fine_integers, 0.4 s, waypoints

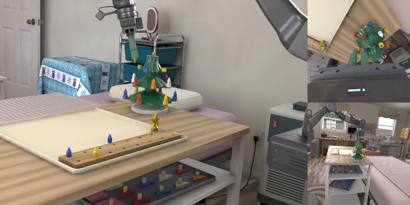R 666 172 1002, -17 -18 -97, 75 -66 0, 10. Base. Camera -381 1074 1158, 70 -67 -22, -68 -73 6
66629,17165,100209,27540,12498,-3460,1019,0,0,0

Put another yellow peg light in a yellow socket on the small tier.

71371,11106,100409,28551,10343,-3626,806,4,-5,3
